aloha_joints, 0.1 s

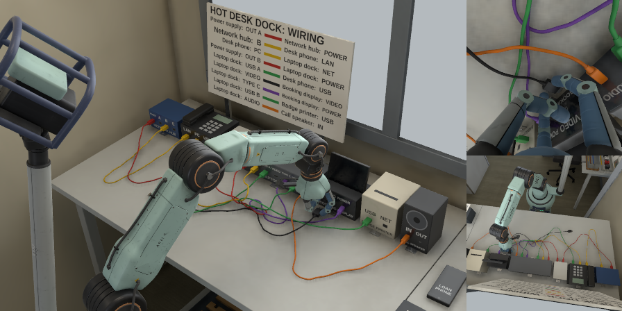R joints 15 26 72 7 62 -22, 600 -140 21, 12 1 -99, 99 9 12, 33, tips 0 28 102, 19 11 146, -20 11 147. Torso joints 41. Base. Camera -504 -883 1179, 59 56 -58, 65 -76 -7
[0.262, 0.460, 1.257, 0.114, 1.075, -0.386, 0.23, 0.000, 0.028, 0.102, 0.019, 0.011, 0.146, -0.020, 0.011, 0.147, 0.041, 0.000, 0.000, 0.000]

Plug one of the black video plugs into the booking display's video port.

[0.261, 0.462, 1.261, 0.113, 1.070, -0.381, 0.23, 0.000, 0.028, 0.102, 0.019, 0.012, 0.146, -0.020, 0.011, 0.147, 0.041, 0.000, 0.000, 0.000]
